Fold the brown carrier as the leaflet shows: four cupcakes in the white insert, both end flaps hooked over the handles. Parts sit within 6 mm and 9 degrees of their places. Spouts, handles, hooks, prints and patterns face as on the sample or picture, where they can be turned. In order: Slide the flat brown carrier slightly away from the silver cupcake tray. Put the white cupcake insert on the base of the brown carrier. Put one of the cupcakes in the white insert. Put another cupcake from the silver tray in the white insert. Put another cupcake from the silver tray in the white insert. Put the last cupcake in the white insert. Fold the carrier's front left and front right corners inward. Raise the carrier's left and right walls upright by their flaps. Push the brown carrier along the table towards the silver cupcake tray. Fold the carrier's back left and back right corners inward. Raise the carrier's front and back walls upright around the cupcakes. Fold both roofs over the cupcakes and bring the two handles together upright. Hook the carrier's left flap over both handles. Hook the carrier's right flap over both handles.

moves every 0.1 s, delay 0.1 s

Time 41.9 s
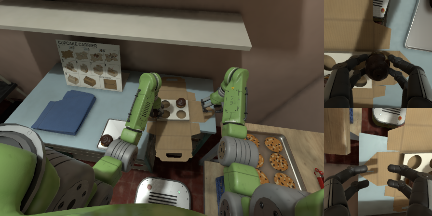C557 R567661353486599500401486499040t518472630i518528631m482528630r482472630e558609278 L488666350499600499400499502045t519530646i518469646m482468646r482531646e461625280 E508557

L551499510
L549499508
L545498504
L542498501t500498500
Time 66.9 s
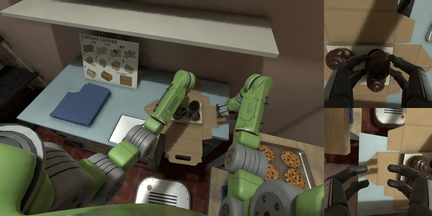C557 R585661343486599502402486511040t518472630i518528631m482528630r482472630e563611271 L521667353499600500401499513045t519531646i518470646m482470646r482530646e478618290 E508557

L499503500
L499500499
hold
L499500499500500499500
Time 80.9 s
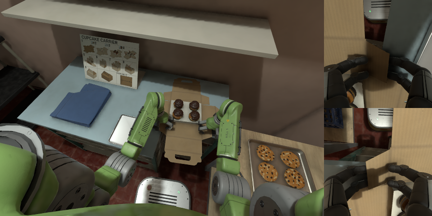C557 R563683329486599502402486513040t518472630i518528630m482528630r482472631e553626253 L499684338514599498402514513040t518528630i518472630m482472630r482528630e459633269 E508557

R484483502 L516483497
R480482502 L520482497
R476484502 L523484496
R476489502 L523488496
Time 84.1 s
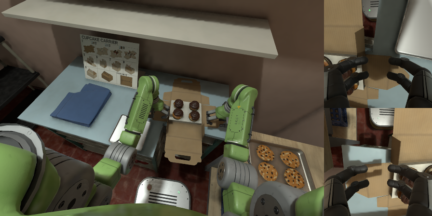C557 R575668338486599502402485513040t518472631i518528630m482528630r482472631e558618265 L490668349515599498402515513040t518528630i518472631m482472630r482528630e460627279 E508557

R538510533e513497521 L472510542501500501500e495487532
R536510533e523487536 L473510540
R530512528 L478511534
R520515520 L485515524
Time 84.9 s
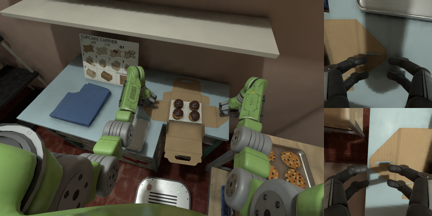C557 R598679357486599501402486513040t518472631i518528630m482528630r482472631e573611286 L473679373514599497402514513040t518528630i518472631m482472630r482528630e456621298 E508557

L500501499
hold
hold
hold
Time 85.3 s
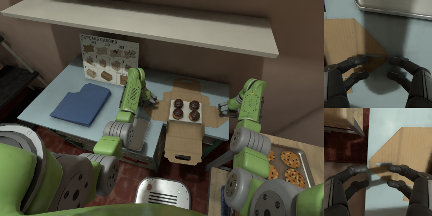C557 R598680357486599502402486513040t518472631i518528630m482528630r482472631e572612286 L474681374514599498402514513040t518528630i518472631m482472630r482528630e456621298 E508557

R499503499 L500503499
R498507499 L500507498
R498509499 L500508498
R499508499 L500508499
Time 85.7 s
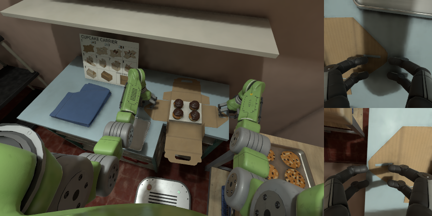C557 R597682357486599502402486513040t518472631i518528630m482528630r482472631e572613286 L474682374514599498402514513040t518528630i518472631m482472630r482528630e456622298 E508557

R499505499 L500505500
L500502499
R497501499 L502501498t500501501r500500501
R495501499 L504501498
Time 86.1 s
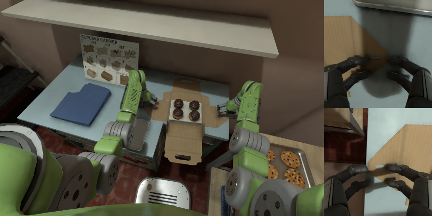C557 R597684358487599502402486513040t518472630i518528630m482528630r482472630e572613287 L474684374514599498402514513039t518527630i518472631m482472630r482528630e456622299 E508557

R495501499r500499501
R496501499t501501500 L502501498r500500501
R497499499 L501499498
R497496499t501503500 L501496498
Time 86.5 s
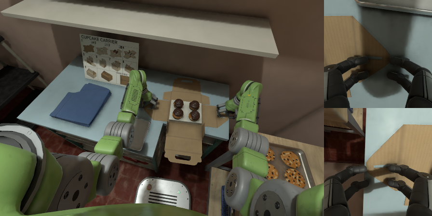C557 R596684358487599502402487513042t518470631i518528630m482528630r482472631e572614287 L475684374513599498402513513041t518529631i518472631m482472630r482528631e457622298 E508557

R497493499t500504500 L501493499t500498500
R497489499 L502489498
R495484499t500505499 L504484498t500496499r500500499
R493481499t500506498 L506482497
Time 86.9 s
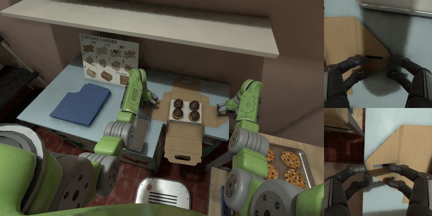C557 R596682357487599502402486513043t519469632i518528630m482528630r482472631e571613286 L475681374513599498402513513043t518531632i518472631m482472630r482528631e457622298 E508557

R491484499 L507484498t500494498
R492489500t499507498 L506489498
R498496499t499507498 L500496499t500493497
R505504498 L494505499
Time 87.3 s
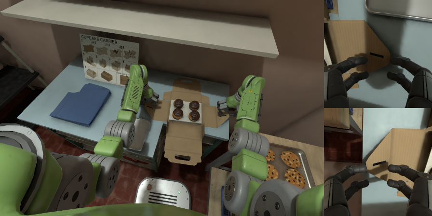C557 R594675358487599502402487513042t519470631i518528630m482528630r482472631e570612286 L477675374513599499402513513042t518530631i518472631m482472630r482528630e458620298 E508557

R508514498 L491514500t500495498
R507519498t500503499 L491519500
R504518498 L494518500t500498500
R502513499t500501499 L497514499
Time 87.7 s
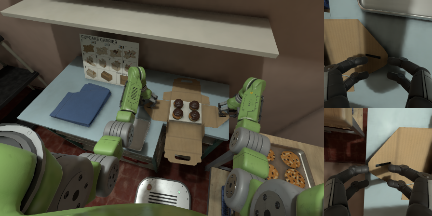C557 R597680357486599502402486513037t518475630i518528630m482528630r482472631e572612286 L474680374514599498402514513037t518526629i518472631m482472630r482528630e456621298 E508557

R500507499t501500500 Lt500500501
Rt500499500 L499501499
Rt500499501 Lt500501501
Rt500497501 Lt500502500
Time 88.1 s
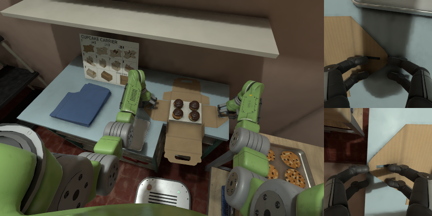C557 R598684357486599502402486513037t519475629i518528630m482528630r482472631e573614286 L473684374514599498402514513037t518525630i518472631m482472630r482528630e456622298 E508557

Rr500501500 L500500499t500502500
Lt500502500
hold
hold
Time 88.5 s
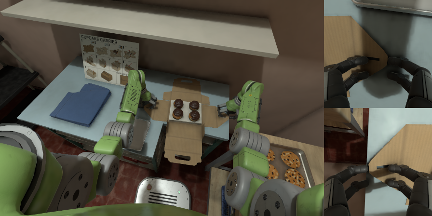C557 R598684357486599502402486513039t519472630i518528630m482528630r482472630e572614286 L474684374514599498402514513040t518528630i518472631m482472630r482528630e456622298 E508557

R496499499 L502499498
R492499499 L505499498
R489495499 L508495498
R488490500 L511490497
R486484501r500499500 L513484497
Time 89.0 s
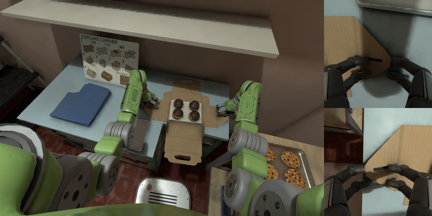C557 R595683357486599502402486513040t519472630i518528630m482528630r482473631e571614285 L476683373514599498402514513040t518528630i518472631m482472630r482528630e457622298 E508557

R485480501 L514480497
R485474501502501500500 L514474497502500500500
R485469501504501500500 L515469497504500499500
R482465501507500499500 L517466496507500498500
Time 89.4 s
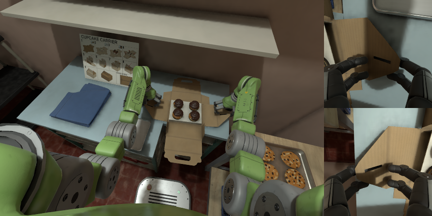C557 R589675358487599503402486514040t519472631i518528630m482528630r482472631e568614284 L482675373514599499402514513040t518528630i518472631m482472630r482528630e459621297 E508557

R478463501510500498500 L520464495510500498500
R474465501511501498500e486501482 L524465494512499498500e504502493
R471468502512501499500 L528468494512499498500
R467473504511501499500 L532473494510499499500
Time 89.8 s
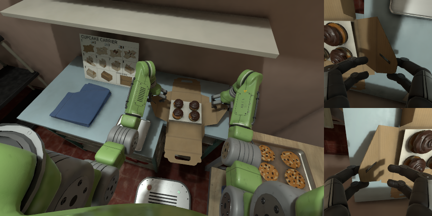C557 R580660359489598517402487513040t519472631i518528630m482528630r482472631e562614277 L491660372516598513402514515040t518528630i518472631m482472630r482528630e462622292 E508557

R464477504508500499500e492505494 L536477494508500499500e513495492
R462483505504500500500 L537483494505500499500
R464489505 L535489494
R472493503 L527493496
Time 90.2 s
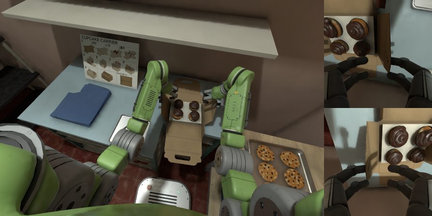C557 R565651362491595529402487512040t519472631i518528630m482528630r482472631e556617273 L506651370517595525402513516040t518528630i518472631m482472630r482528630e467621289 E508557

R482496502 L518495497
R491498500 L508497497
L502499498
hold
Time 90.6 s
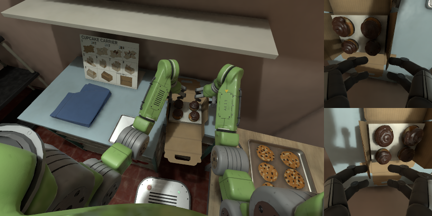C557 R557649363491595529402487512040t519472631i518528630m482528630r482472631e553617273 L514649369517595525402514515040t518528630i518472631m482472630r482528630e471620289 E508557

hold
R499499499
R500499499 L498500499
R505499498 L494499499
R512499497 L488499500
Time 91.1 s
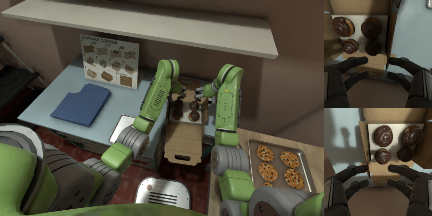C557 R556649363490595529402486512040t519472631i518528630m482528630r482472631e553617273 L514649369517595525402514516040t518528630i518472631m482472630r482528630e471620290 E508557

R521499496 L478499502
R529501495 L470501504
R534506495499500500500 L466506506499500500500
R534511499 L467511508
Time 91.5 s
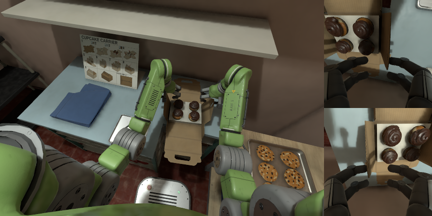C557 R565649362490595529402486512040t519472631i518528630m482528630r482472631e556617273 L506649370518595525402514516040t518528630i518472631m482472630r482528630e467621289 E508557

R531513513502500499500e513497512 L473513521501500500500
R526515527504500499500e512495518 L482515534504500500500
R516518538 L495518541e501492524
R505522542e505493518 L506522541e507485529
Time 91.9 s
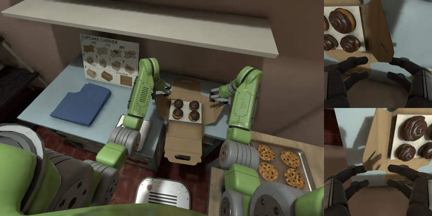C557 R579654368490595530402486511040t519472631i518528630m482528630r482472631e562614278 L494654379518595527402514516040t518528630i518472631m482472630r482528630e463621293 E508557

R495524541500500499500 L515524538499500500500
R487528536498500500500 L521528531498500500500
R478526527498500500500 L527526519499500500500
R472527515498500500500 L530527506498500500500
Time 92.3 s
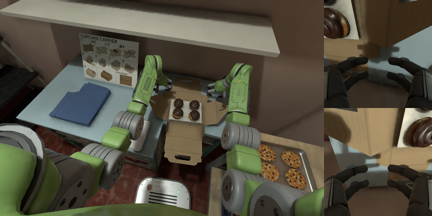C557 R578664384490595529402486511040t519472631i518528630m482528630r482472631e564609291 L499664395517595524402514516040t518528630i518472631m482472630r482528630e467613306 E508557

R474524506499500500500 L526524499
R481521502 L518520497500500500500
R488517500500500500500 L511516496
R493512500 L507512497
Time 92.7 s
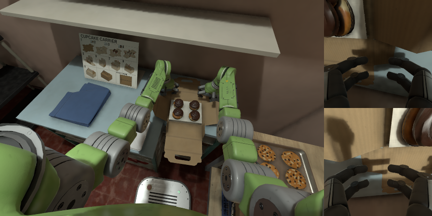C557 R569675389490596526402486512040t519472631i518528630m482528630r482472631e560609296 L510675397517596522402514516040t518528630i518472631m482472630r482528630e473610310 E508557

R496507499 L503507498
hold
hold
hold
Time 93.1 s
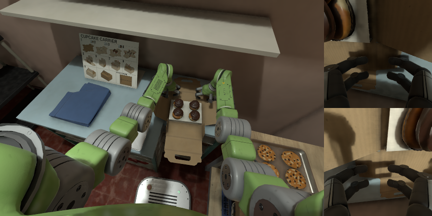C557 R567679389490596526402486512040t519472631i518528630m482528630r482472631e559610297 L512679397517596522402514516040t518528630i518472631m482472630r482528630e474610310 E508557

hold
R500502499 L499502499
R499505499 L499506499
R499507499 L499507499
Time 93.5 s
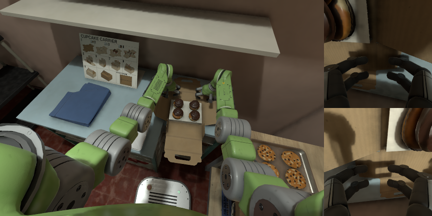C557 R567679389490596526402486512040t519472631i518528630m482528630r482472631e559610297 L512679397517596522402514516040t518528630i518472631m482472630r482528630e474610311 E508557

R499506499 L499506499
hold
hold
Rt500499501 Lt500501501
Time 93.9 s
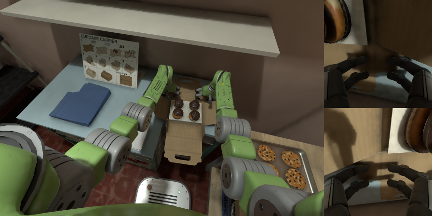C557 R567681390490596526402486512039t519473630i518528630m482528630r482472631e560610298 L512681397517596522402514516039t518527629i518472631m482472630r482528630e474610312 E508557

Lt500501502
R498502499t500499502
R495502499 L495502499
R490502499 L490502499
R484503498 L484502499
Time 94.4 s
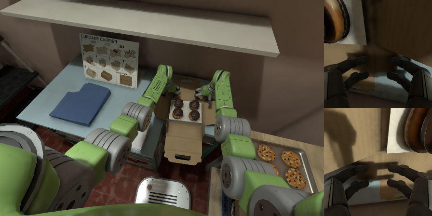C557 R566681390490596526402487512040t519472630i518528630m482528630r482472631e559610298 L511681398517596522402514516038t518526630i518472631m482472630r482528630e474610312 E508557

R480503498t499500501 L481502499t500503502
R478503498 L479502498t500504502
R479503498 L479502499
R483503498 L483502499
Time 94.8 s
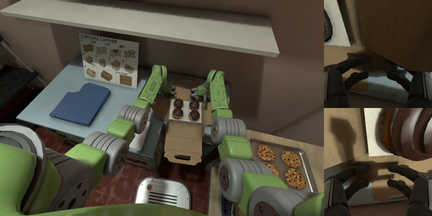C557 R558681390490596526402487512040t518471630i518528630m482528630r482472631e556611297 L503682397517596522402514516039t518527630i518472631m482472630r482528630e470613310 E508557

R486503498 L487502499t500503502
R492503498 L492502498
hold
R498503498
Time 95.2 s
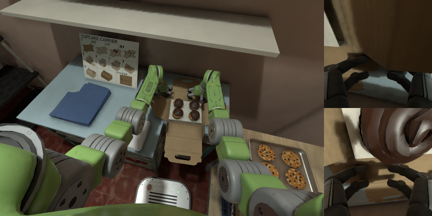C557 R555681390490596526402487512040t518471631i518528630m482528630r482472631e554611297 L499682398517596522402514516039t518527631i518472631m482472630r482528630e468614309 E508557

L499502499
R498502498t501497501i500503500m500503500r500497500 L499501499t500507501i500497500m500497500r500503500
R498498499t501492507i500509507m500509507r500492507 L499497500t500513506i500492506m500491506r500508506
R499493499t501486512i500512513m500512513r500488513 L499492500t500519511i500490511m500488513r500512513
R501488499500501500500t501481514i500513513m500513513r500488513 L502487500500500500500t501524514i500484515m500483515r500516515
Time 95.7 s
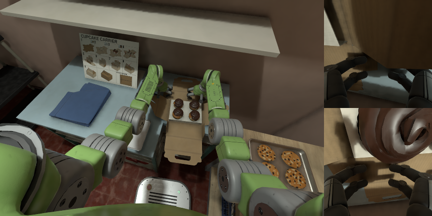C557 R554680390490596526402487512049t518468634i518533634m482533634r482466634e554611297 L499681398517596522402514516051t518534633i518467634m482467633r482533633e468614309 E508557

R504488499500501499500t501480511i500514510m500514510r500486510 L505486500500500501500t501520510i500485510m500486510r500514510
R505492499500500498500t501486505 L508491499500500502500t501512505r500509505
R506496499500500498500t500495501r500494502 L511495498501499502500t500500501
R506498498500500497500t500501498 L512497497501499503500t499494500i500499501
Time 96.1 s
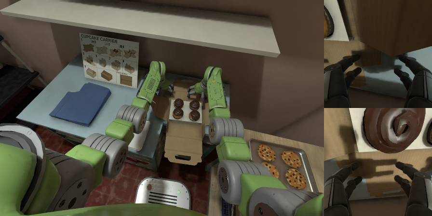C557 R556676390492596526401489512085t520449647i518549647m482549646r482451647e554610297 L502676398515596522402512515089t519556646i518451646m482451646r482549646e469612310 E508557

R506498498500500497500t499502500 L512498496501500503500t499495500
R505498497499500497500 L513498496500500503500
R506499497499501497500t499500501 L512500496500500503500
R506500498500501497500 L512500497501500503500
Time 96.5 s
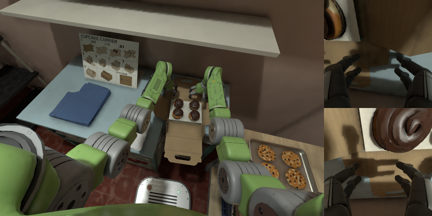C557 R558676390496597525401493513084t519450646i518550647m482550647r482450647e554610297 L507676397510597523401507515084t518550646i518450647m482450646r482550647e473611310 E508557

R506500498500500497500 L511500497501499503500
R506499498500500497500 L512499496500499503500
R505499497500500497500 L511499496500500503500
R505500497500501497500 L511500496501500502500
